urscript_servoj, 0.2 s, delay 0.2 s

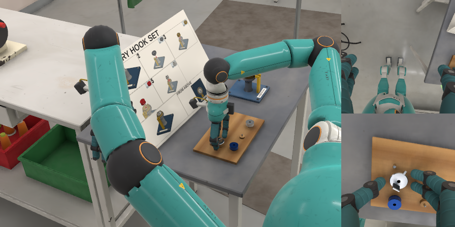R joints 62 104 -25 122 -76 89 -54, 407 -362 32, -1 1 -100, 12 -99 -1, 40, tips 0 -29 145, 12 28 146, -12 28 146. L joints 157 30 -97 52 -50 103 -35, 527 -35 268, 0 0 -100, 0 -100 0, 126, tips 0 75 145, 12 -74 147, -12 -74 147. Torso joints 359. Base. Camera 11 673 955, 38 -71 -59, -91 -42 -7
servoj([1.0846, 1.8094, -0.4444, 2.1219, -1.3216, 1.5541, -0.9448]) # right
rq_move(174) # right
set_thumb([0.000, -0.029, 0.145]) # right
set_index([0.012, 0.028, 0.146]) # right
set_middle([-0.012, 0.028, 0.146]) # right
servoj([2.7384, 0.5219, -1.6866, 0.8999, -0.8799, 1.7936, -0.6164]) # left
rq_move(0) # left
set_thumb([0.000, 0.075, 0.145]) # left
set_index([0.012, -0.074, 0.147]) # left
set_middle([-0.012, -0.074, 0.147]) # left
set_torso([0.359])
set_base([0.000, 0.000, 0.0000])

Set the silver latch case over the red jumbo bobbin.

servoj([1.0753, 1.8081, -0.4495, 2.1252, -1.3304, 1.5411, -0.9443]) # right
rq_move(232) # right
set_thumb([0.000, -0.017, 0.144]) # right
set_index([0.012, 0.019, 0.145]) # right
set_middle([-0.012, 0.018, 0.145]) # right
servoj([2.7382, 0.5214, -1.6867, 0.8990, -0.8799, 1.7939, -0.6169]) # left
